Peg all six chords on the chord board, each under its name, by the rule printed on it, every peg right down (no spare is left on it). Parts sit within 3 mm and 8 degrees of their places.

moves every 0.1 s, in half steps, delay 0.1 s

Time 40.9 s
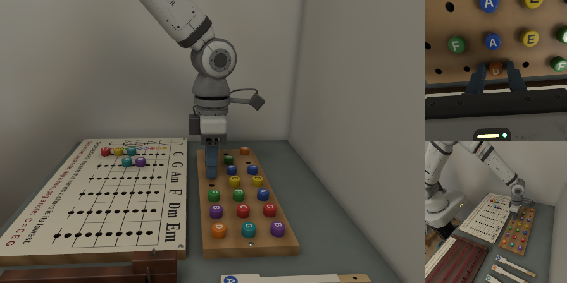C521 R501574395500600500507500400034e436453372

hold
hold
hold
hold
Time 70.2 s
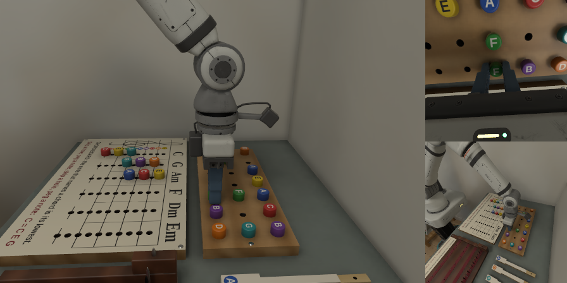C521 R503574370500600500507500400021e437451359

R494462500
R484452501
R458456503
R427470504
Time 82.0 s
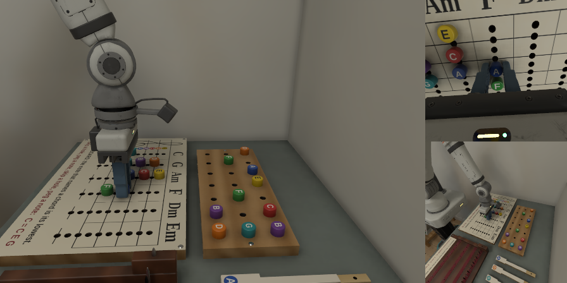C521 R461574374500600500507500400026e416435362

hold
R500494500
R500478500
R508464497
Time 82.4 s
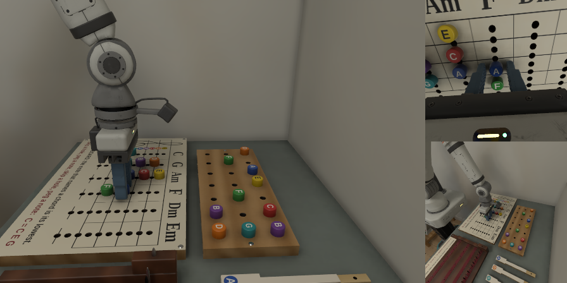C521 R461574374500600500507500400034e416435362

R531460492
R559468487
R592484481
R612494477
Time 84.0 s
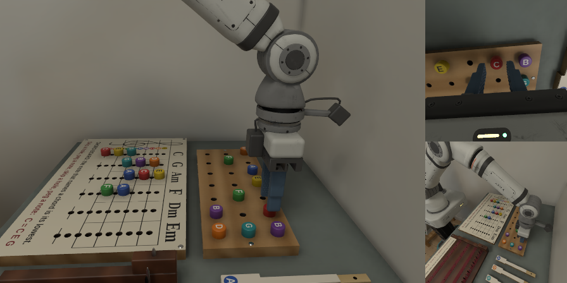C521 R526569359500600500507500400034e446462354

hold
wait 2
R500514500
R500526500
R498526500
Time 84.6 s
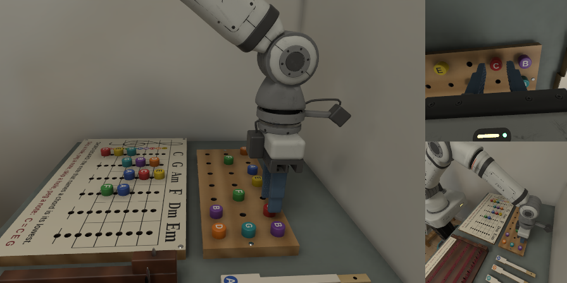C521 R526570359500600500507500400034e447463354

R498514500
hold
hold
hold
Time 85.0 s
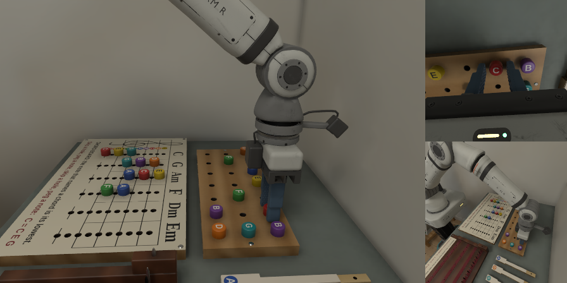C521 R526574359500600500507500400034e448464354

R500500500500500500478
hold
hold
hold
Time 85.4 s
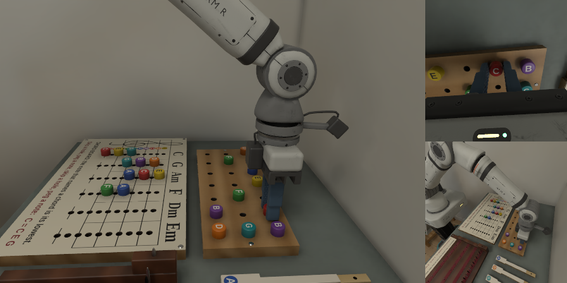C521 R526574359500600500507500400022e448465354

hold
hold
R500492500
R500478500
R494462502
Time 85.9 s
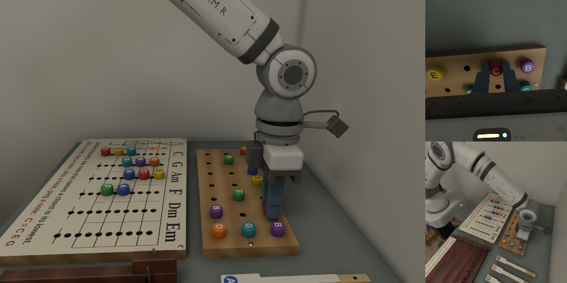C521 R526573359500600500507500400021e448464354

R484450505
R461454511
R430470518
R408488525
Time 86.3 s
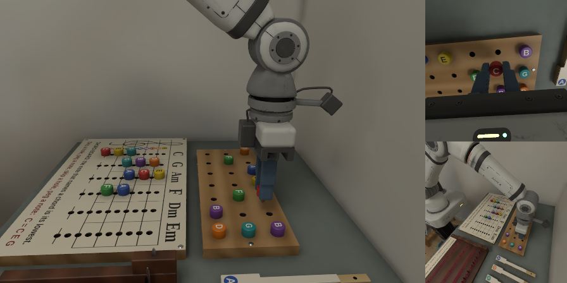C521 R521565361500600500507500400021e444458354

R398496526
R398498526
R396500526
R397498528
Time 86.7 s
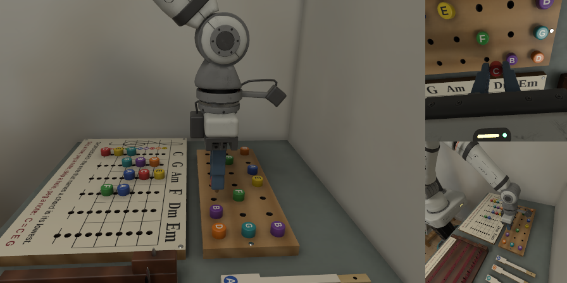C521 R501564366501600500507500400021e432446356

R397500528
R398498526
R398500526
R410506523
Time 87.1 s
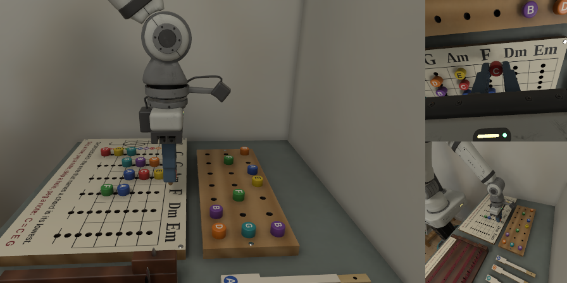C521 R481564372501600500507500400021e421437359

R434522517
R461530509
R484532505
R496522502
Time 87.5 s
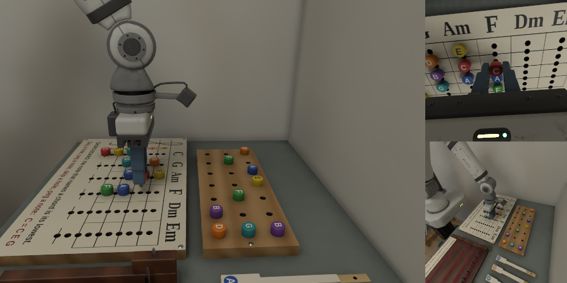C521 R469568375500600500507500400021e415434361

hold
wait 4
R500500500
R500502500
R500508500
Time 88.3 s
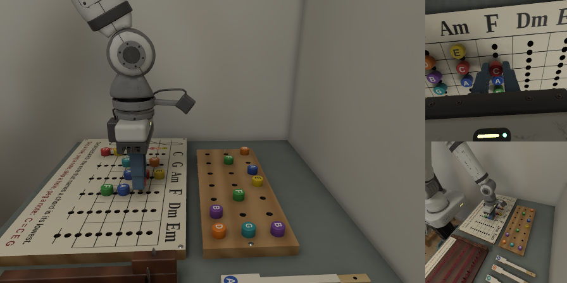C521 R469570375500600500507500400021e417435361

R498512500
R498512500
R500512500
R500512500
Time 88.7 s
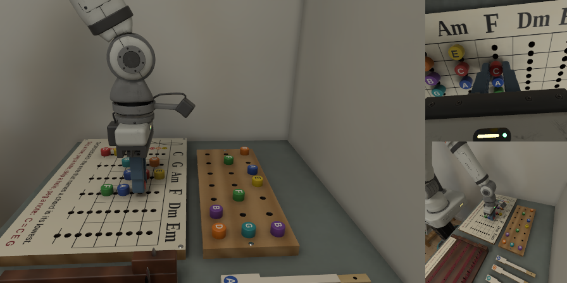C521 R469572375500600500507500400021e419436362

R500512500
hold
hold
R500500500
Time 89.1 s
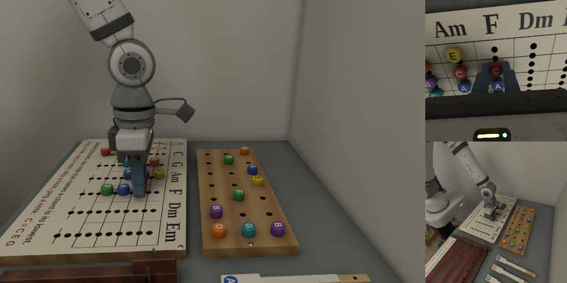C521 R469574375500600500507500400021e420437362

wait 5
R500500500500500500513
hold
hold
hold
hold
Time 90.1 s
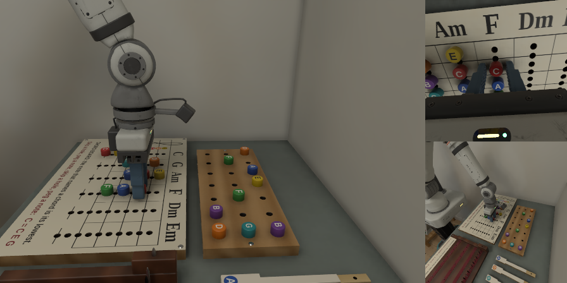C521 R469574375500600500507500400034e420437362

hold
R500492500
R500474500
R507462493
R524460480
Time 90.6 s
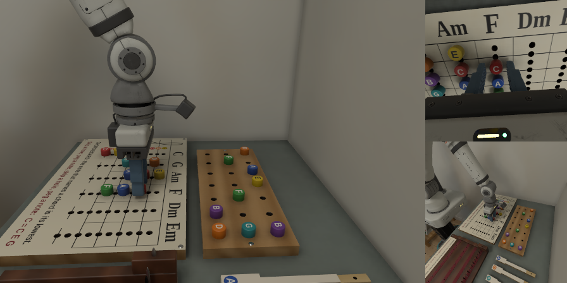C521 R469571375500600500507500400034e419436362

R545472463
R566486449
R577496438
R582500434
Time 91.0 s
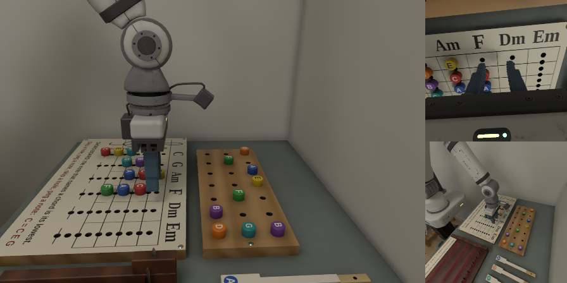C521 R478566367500600500507500400034e419436358

R582500434
R580500434
R575502438
R569502445
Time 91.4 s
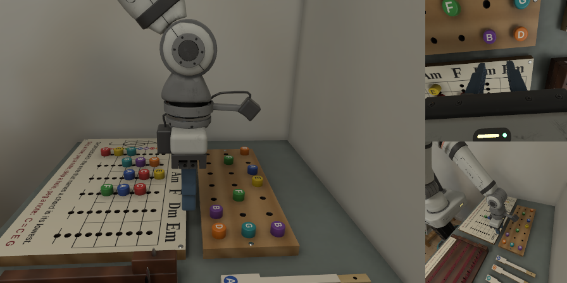C521 R494566354500600500507500400034e427442351

R554506458
R536514471
R519520483
hold
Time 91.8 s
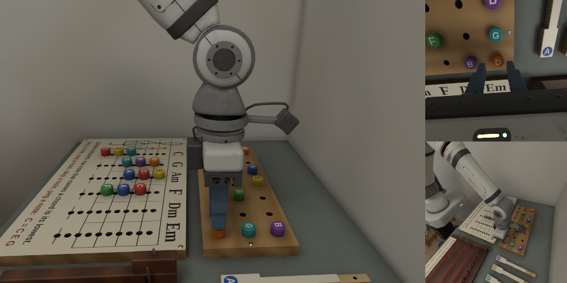C521 R504568346500600500507500400034e434447347

hold
hold
hold
R500514500
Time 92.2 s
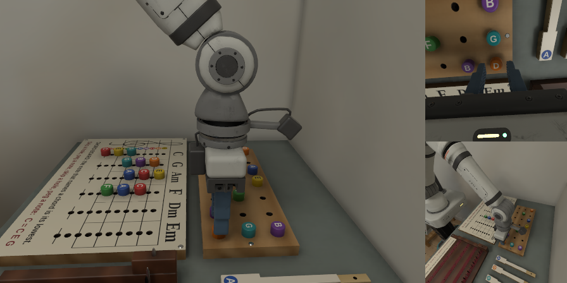C521 R505569345500600500507500400034e435449346

R500524500
R498526500
R498516500
hold
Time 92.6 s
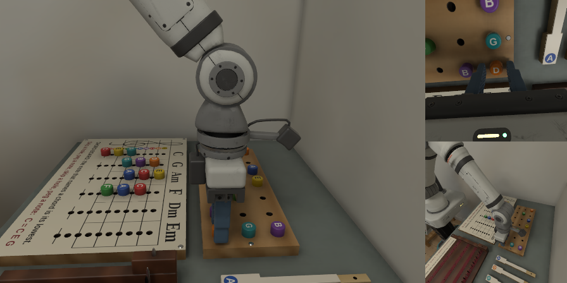C521 R505573345500600500507500400034e437450346

hold
R500500500500500498478
hold
R500500500500500500500
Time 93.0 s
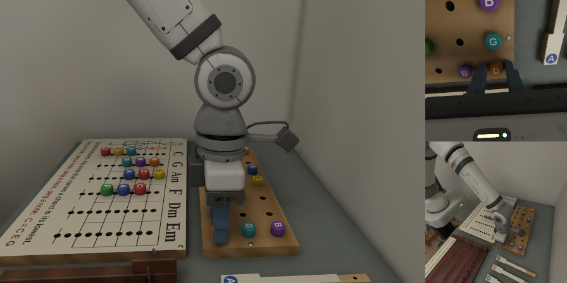C521 R505574345501600500507500400026e437451346

hold
R500496500
R500484500
R498470500
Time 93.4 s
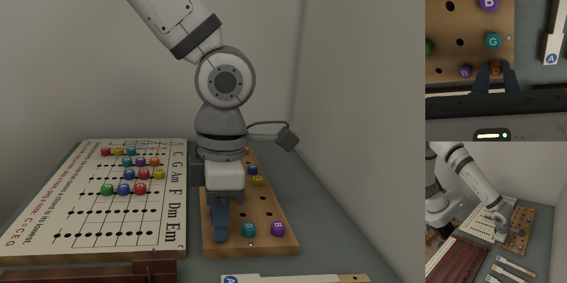C521 R505574345500600500507500400021e437451346

R490456503
R475452506
R447462512
R418480518
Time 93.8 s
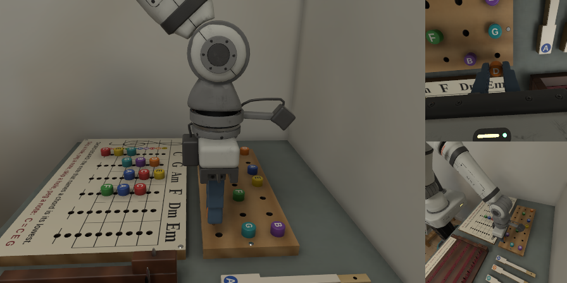C521 R501565346501600500507500400021e433446347

R400494522
R396498524
R396498524
R396498522
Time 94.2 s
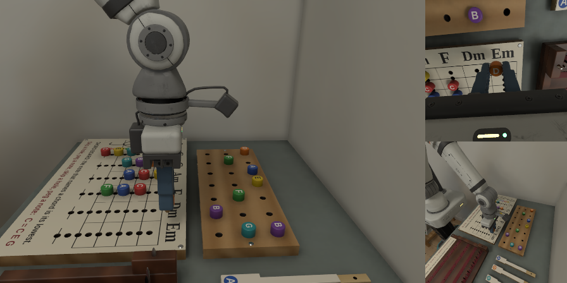C521 R482564350501600500507500400021e421437349

R398498522
R398500524
R398500524
R402502522
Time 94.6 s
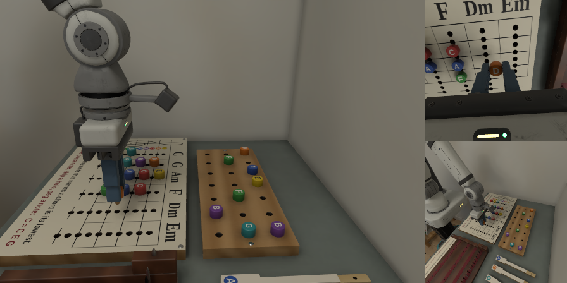C521 R462564355501600500507500400021e409430351

R422516516
R449530512
R475534506
R492528501
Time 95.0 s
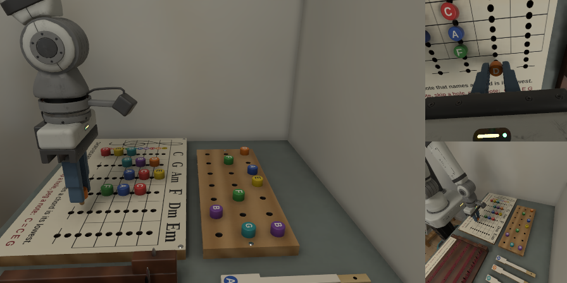C521 R448568358500600500507500400021e403427353

hold
R500506500
hold
hold
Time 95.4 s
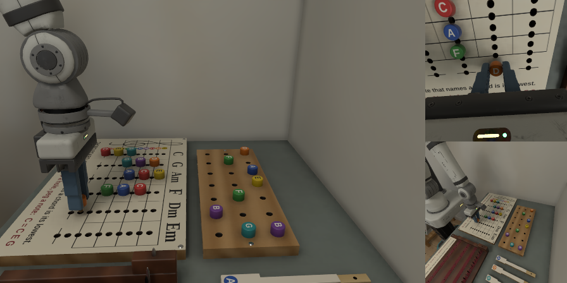C521 R447571359500600500507500400021e406429353

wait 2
R500500498
R498504498
R498508500
R500512500
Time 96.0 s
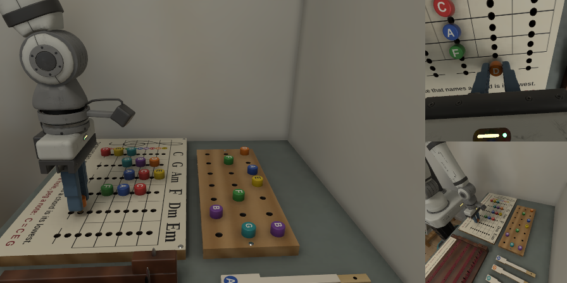C521 R447571358500600500507500400021e407429353

R500512500
R500512500
R500512500
R500510500
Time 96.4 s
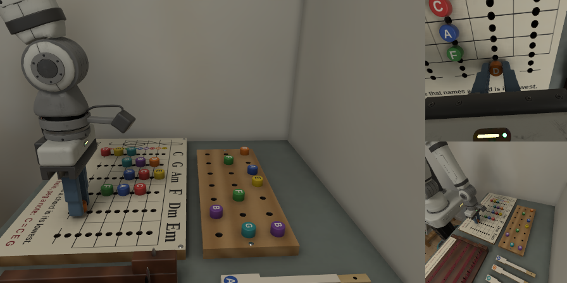C521 R447574358500600500507500400021e409430353

hold
hold
R500502500500500500513
hold
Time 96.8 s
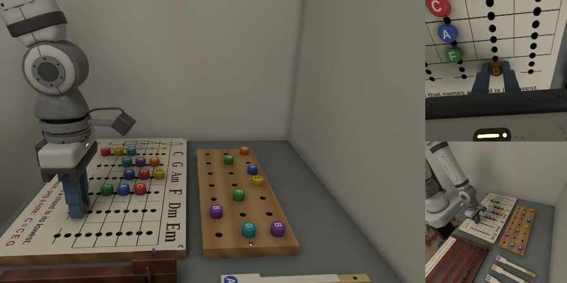C521 R447574358500600500507500400021e410430354

hold
hold
R498498500
R500482500
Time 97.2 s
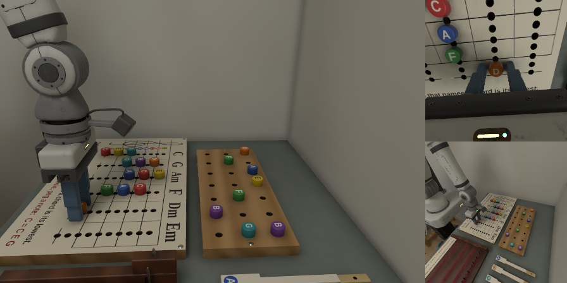C521 R447575358500600500507500400034e411431354

R504466500
R520458504
R540464507
R571478514
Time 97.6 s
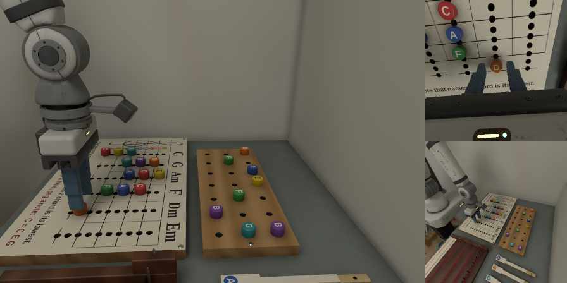C521 R450568359501600500507500400034e406428353

R593490519
R605500520
R605500520
R603500520
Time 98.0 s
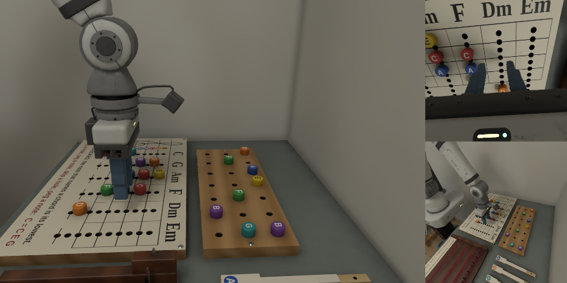C521 R468566362500600500507500400034e412432354

R603500520
R605502520
R605500520
R605500520
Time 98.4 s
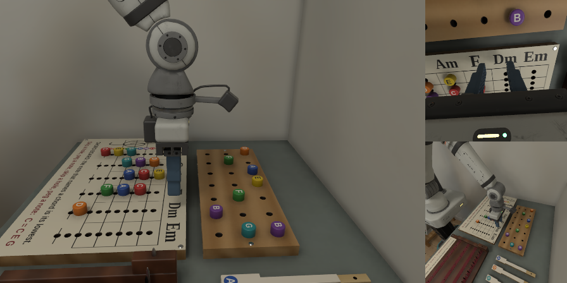C521 R488566366500600500507500400034e424439356

R603500520
R591502517
R577502516
R553510510
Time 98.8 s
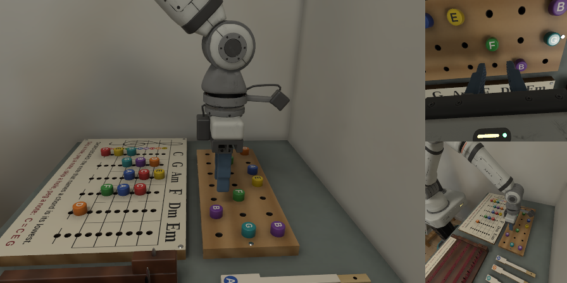C521 R508567370500600500507500400034e435449359

R534520507
R514518503
hold
hold
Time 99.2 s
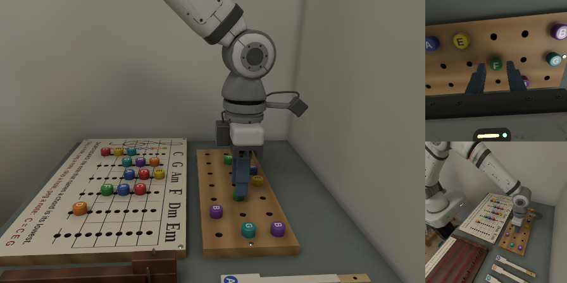C521 R514569371500600500507500400034e440455360

hold
hold
R500514500
R500526498
R500526498
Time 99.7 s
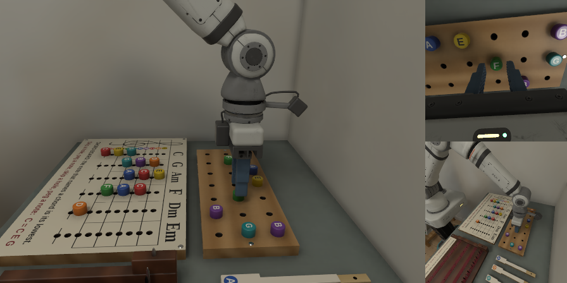C521 R514570371500600500507500400034e441455360

R500514500
hold
hold
R500500500
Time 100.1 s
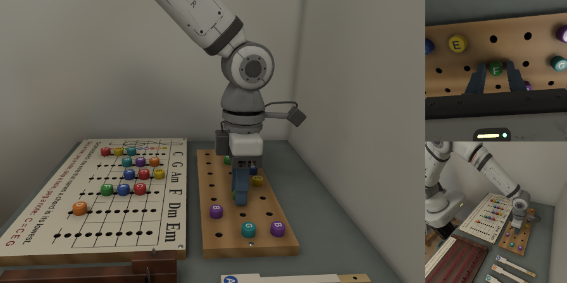C521 R514574371500600500507500400034e442457360

R500500500500500500478
hold
hold
hold
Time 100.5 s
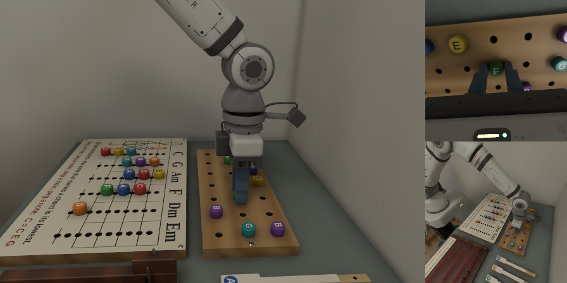C521 R514574371500600500507500400023e442457360

hold
hold
R498492500
R498478500
R494462498
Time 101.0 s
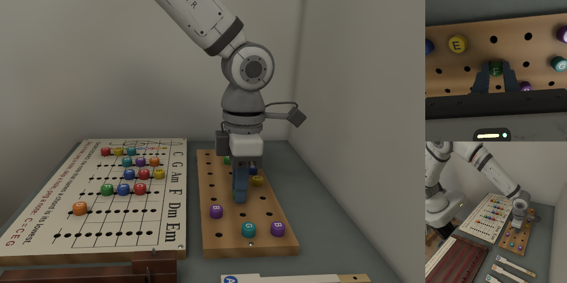C521 R514574371500600500507500400021e442457360

R486450497
R461454491
R427470484
R403488478
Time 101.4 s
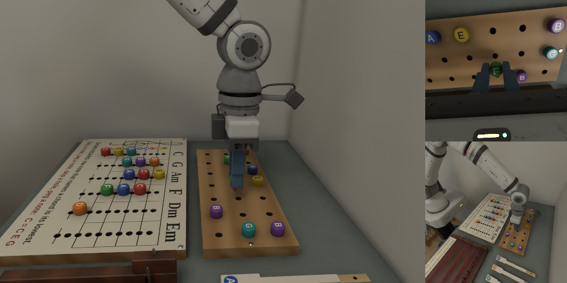C521 R511565370501600500507500400021e437451359

R395496478
R393500477
R393500477
R393498477
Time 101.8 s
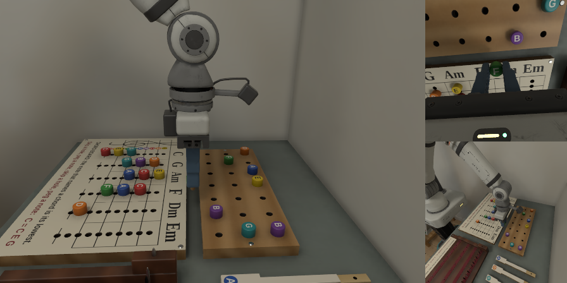C521 R491564366501600500507500400021e425440357

R395498478
R395500478
R395500478
R407506481
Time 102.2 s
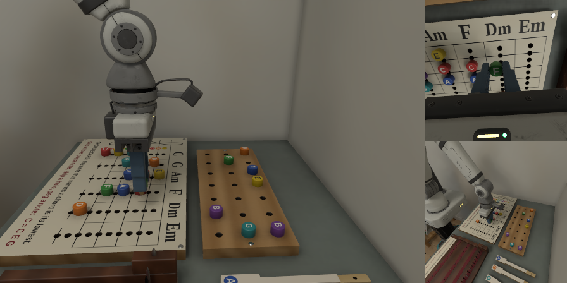C521 R470564362501600500507500400021e413432354

R431520486
R460532493
R484532497
R496522500
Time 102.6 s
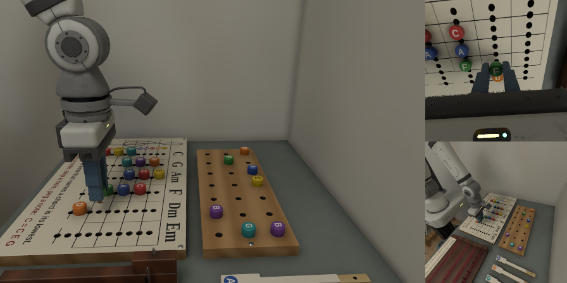C521 R455568359501600500507500400021e408429353

hold
hold
hold
hold
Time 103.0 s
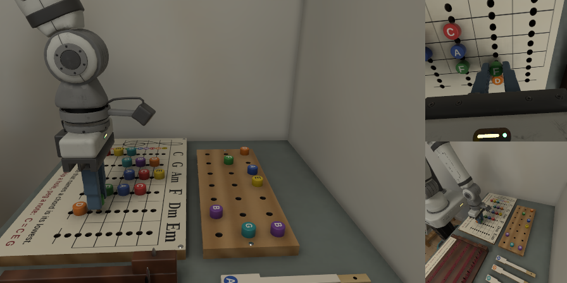C521 R455570359500600500507500400021e410430353

R500504500
R500508500
R500512500
R500512500
R500514500
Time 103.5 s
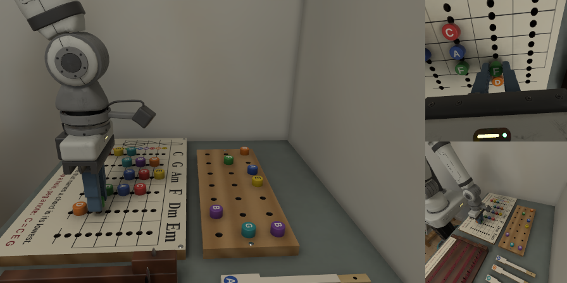C521 R455572359500600500507500400021e411431354

R500512500
R500510500
R500506500
hold
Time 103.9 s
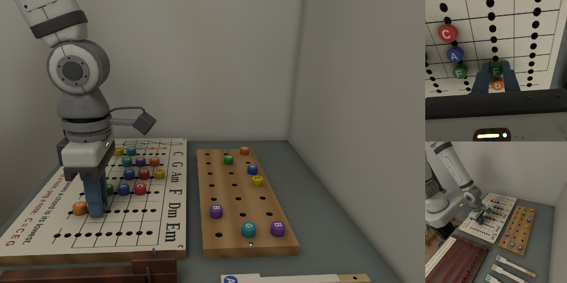C521 R455574359500600500507500400021e414432354

hold
R500500500
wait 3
R500500500500500500513
hold
hold
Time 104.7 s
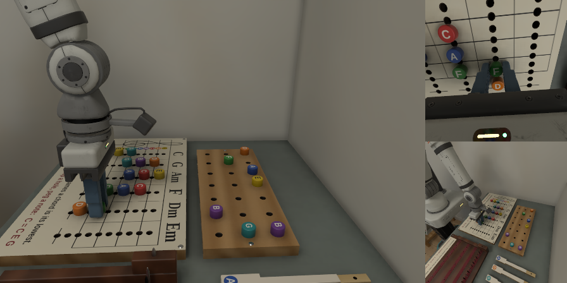C521 R455574359500600500507500400021e414432354

hold
R500496500
R500484500
R504468500
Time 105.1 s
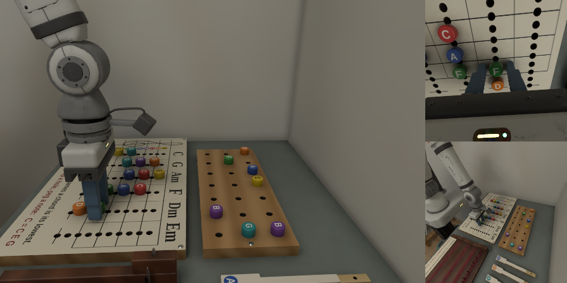C521 R455574359500600500507500400034e414432354

R519460510
R542464523
R573478542
R596492554
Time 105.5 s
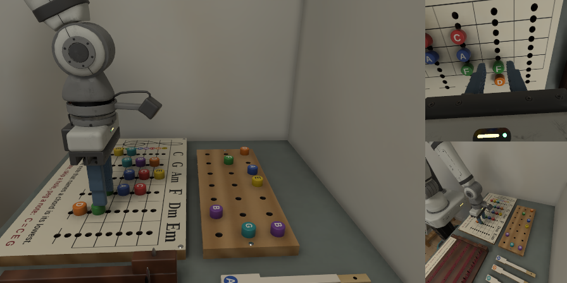C521 R459567361500600500507500400034e410430354

R607500561
R607500561
R607500561
R608500559
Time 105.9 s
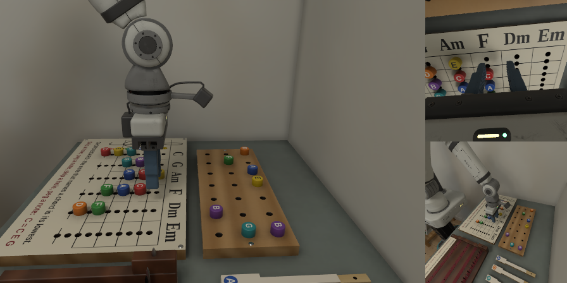C521 R479566372500600500507500400034e420437360

R607502561
R607500561
R607500561
R606500559
